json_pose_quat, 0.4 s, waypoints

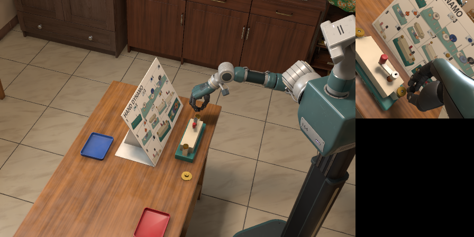R 260 -514 132, 0 0 -100, 96 -29 0, 9, tips 15 34 124, 24 59 126, 6 57 125, -10 43 56, -22 42 51. Base. Camera 983 747 1481, -31 -64 -70, -92 39 6
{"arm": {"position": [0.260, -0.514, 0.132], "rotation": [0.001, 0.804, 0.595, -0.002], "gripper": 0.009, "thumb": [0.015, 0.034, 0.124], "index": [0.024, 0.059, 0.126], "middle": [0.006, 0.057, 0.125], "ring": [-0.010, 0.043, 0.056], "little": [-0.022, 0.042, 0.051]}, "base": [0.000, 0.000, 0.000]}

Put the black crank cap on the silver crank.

{"arm": {"position": [0.290, -0.474, 0.154], "rotation": [0.002, 0.905, 0.426, 0.002], "gripper": 0.000, "thumb": [0.016, 0.043, 0.121], "index": [0.023, 0.054, 0.124], "middle": [0.006, 0.054, 0.124], "ring": [-0.010, 0.042, 0.056]}}
